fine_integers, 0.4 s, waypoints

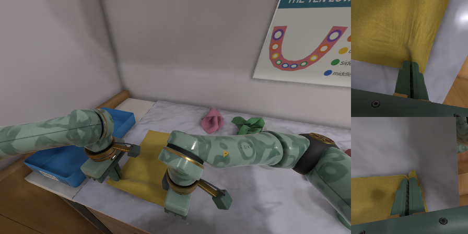R 382 -8 22, 1 0 -100, -96 28 -1, 2. L 448 198 25, 1 0 -100, -96 27 -1, 2. Base. Head 2 36. Camera 234 3 417, 81 3 -59, 4 -100 0
38181,-772,2182,-18832,25045,-112,205,44754,19792,2479,-18951,24911,-144,152,0,0,0,358,6295

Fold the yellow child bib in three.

36922,-415,1585,-18852,25070,-80,361,43435,20175,1856,-18982,24935,-79,306,-2,-14,-1,361,6296
